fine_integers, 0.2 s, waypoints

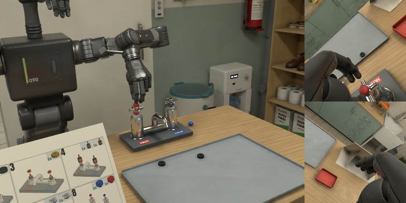R 435 39 1341, 0 0 -100, 100 0 0, 96, tips 15 -12 123, 21 106 124, 4 106 125, -13 107 122, -28 104 102. L 469 258 1026, 0 0 -100, -100 7 0, 30, tips 15 -24 124, 24 -69 125, 6 -69 125, -10 -40 66, -21 -39 60. Camera 1453 -177 1402, -84 43 -34, 46 88 -4
43517,3878,134110,22169,22187,-9,9600,1495,-1195,12309,2111,10564,12424,395,10617,12530,-1255,10668,12163,-2816,10435,10223,46871,25850,102561,21401,-22957,-54,2971,1493,-2440,12442,2362,-6879,12519,623,-6945,12502,-980,-3994,6585,-2142,-3931,5970

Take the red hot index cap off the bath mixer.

43535,3910,134092,22173,22177,5,9600,1493,-1193,12310,2112,10562,12425,393,10616,12531,-1256,10666,12164,-2816,10434,10224,46785,25838,101524,21335,-22965,-16,2975,1459,-2422,12402,2367,-6897,12523,621,-6918,12502,-994,-4041,6589,-2118,-3889,5951
